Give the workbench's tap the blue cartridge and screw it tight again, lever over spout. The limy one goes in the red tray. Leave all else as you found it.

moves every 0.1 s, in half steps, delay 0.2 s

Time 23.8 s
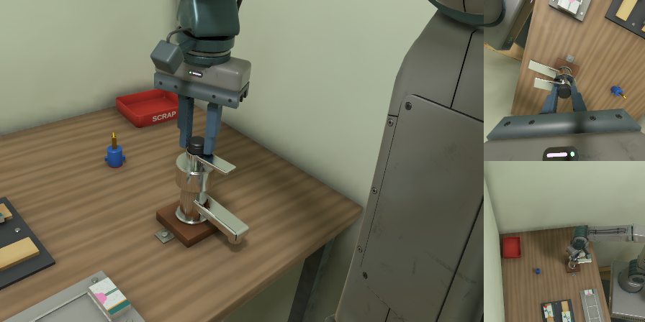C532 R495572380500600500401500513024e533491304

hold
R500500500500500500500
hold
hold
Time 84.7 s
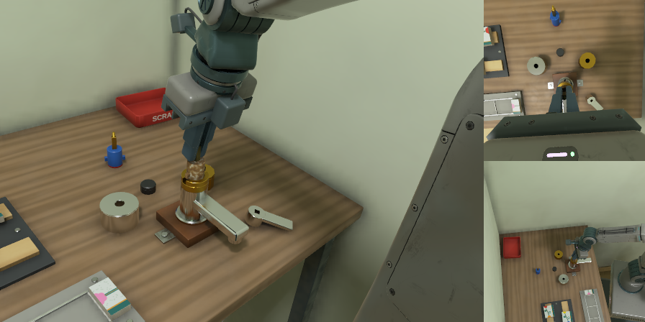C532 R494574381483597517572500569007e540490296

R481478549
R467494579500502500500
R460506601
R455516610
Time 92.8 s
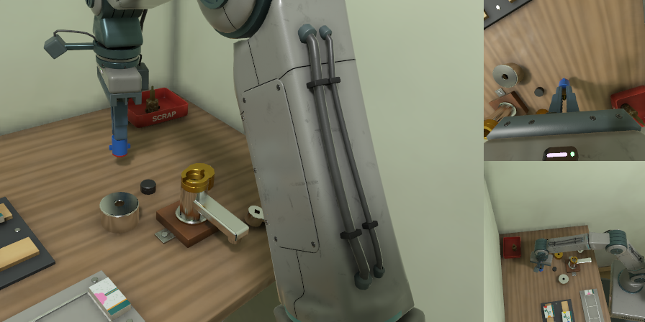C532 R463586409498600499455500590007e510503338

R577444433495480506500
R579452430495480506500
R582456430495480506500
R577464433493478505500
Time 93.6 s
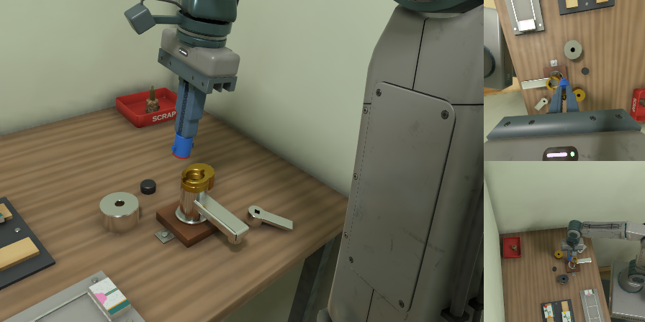C532 R493570383490599492433499574007e532491309

R508518493
R500512500
hold
hold
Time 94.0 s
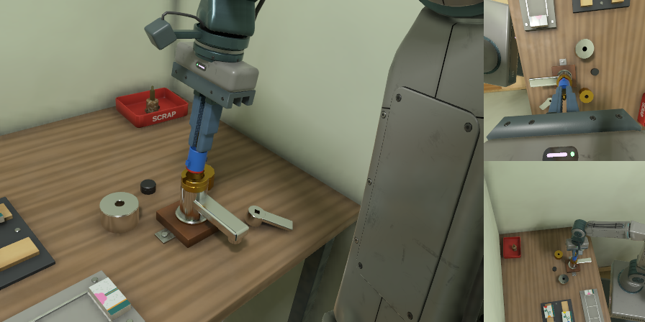C532 R496573381490599490431500572007e533491307

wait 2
R502504501
R503508500
R503510500
R502508501500498500500
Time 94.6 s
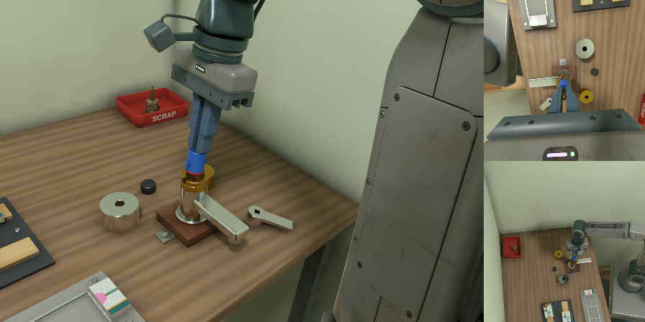C532 R496574381490599490431500572007e532491308

R502506501
R502506501504496498500
R500506500507494495500
R497508500509492492500
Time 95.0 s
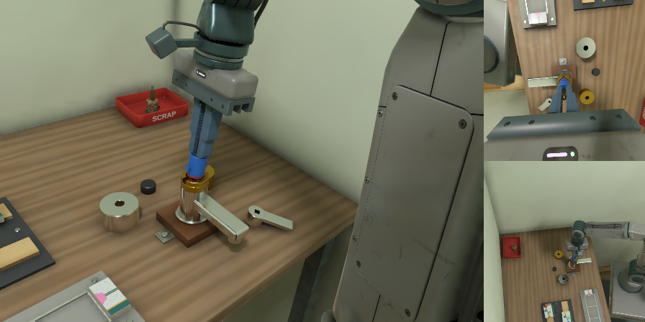C532 R496575381490599490430500571007e532491308

R497508500509494492500
R498508499507498495500
R500506500503508497500
R500506500501520498500
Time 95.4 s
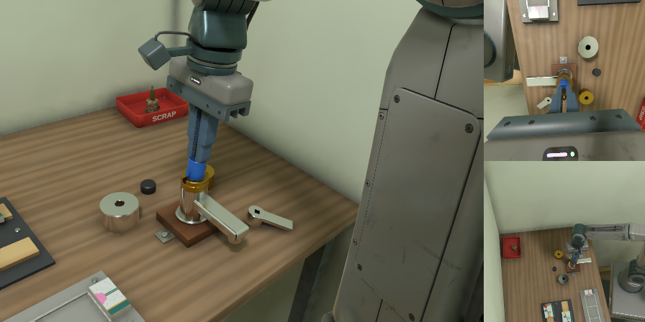C532 R495577380496600495427500568007e532491307

R500504500503518497500
R500502500505506497500
R497502500504494495500
R498504499504490495500
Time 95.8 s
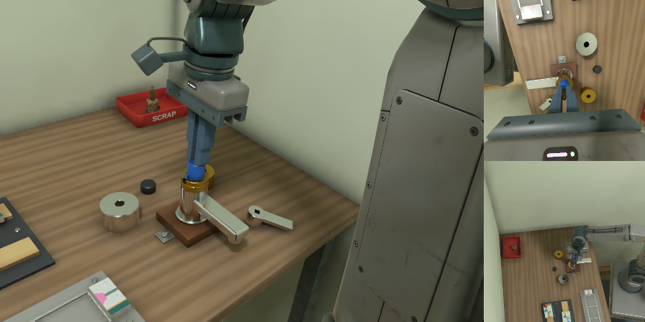C532 R495578380497600497434500575007e532491306

R498506499504492495500
R500508500504498498500
R500506500
R500504500
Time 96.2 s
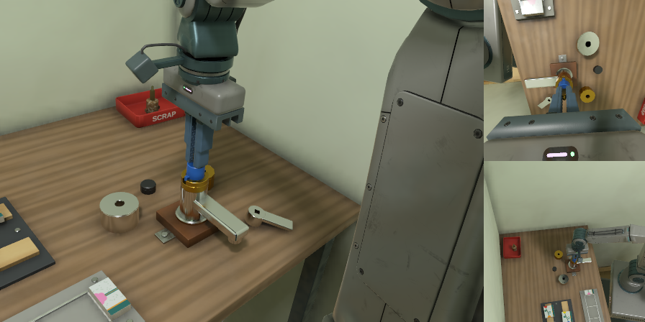C532 R495579380500600500430500571007e532491306

hold
hold
R500502500500500500518
hold
hold
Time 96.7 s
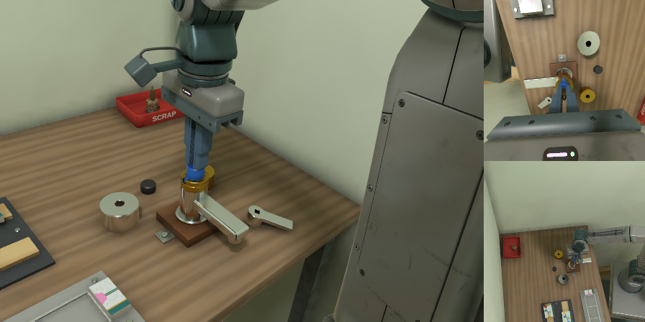C532 R495579380500600500430500572015e532491306

hold
R500498500
R500488500
R500474500
R500456500
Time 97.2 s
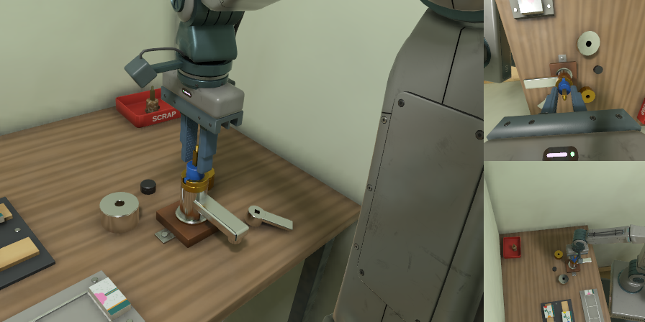C532 R495579380500600500430500572025e532491305

R501448508
R501450527499494502500
R501470550500488500540
R502502574498482499540
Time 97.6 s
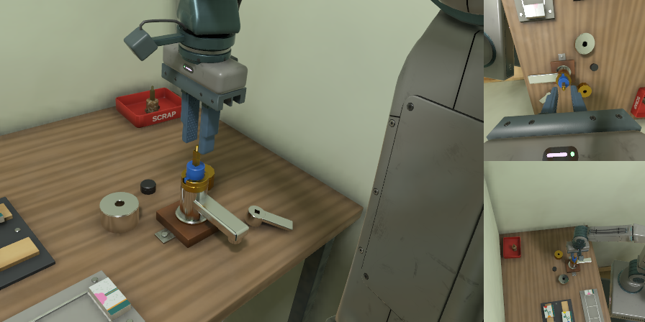C532 R495569382500600501429499571025e533491305

R502534587498480499540
R502560587500478500500
R502576571502478501500
R502582548502478501500
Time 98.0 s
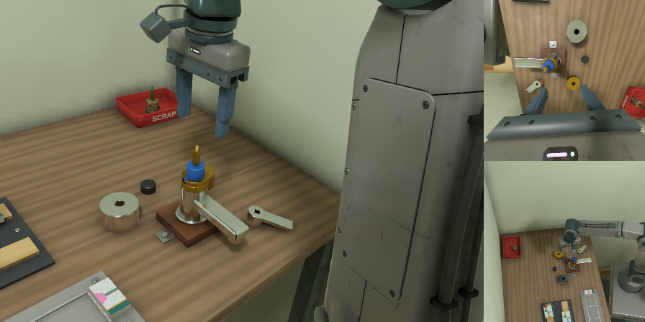C532 R496574398500600499420500561066e528493319

R500580531501478498500
R500568516501478498500
R499552507502480501500
R500534503502484501500
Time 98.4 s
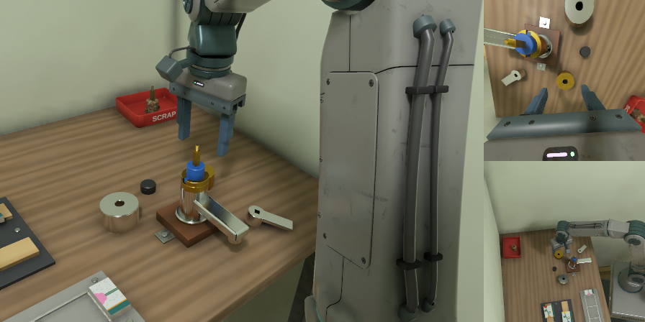C532 R496590406500600500412501547066e525497330

R500520503502488501500
hold
R501502498
hold
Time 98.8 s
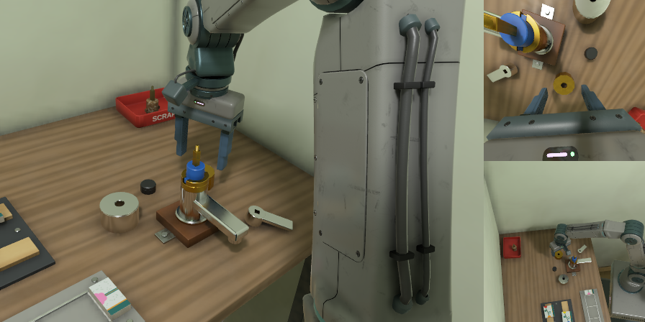C532 R496595406500600500408500539066e524498332

hold
R500514500
R500530497500502500500
R500542497
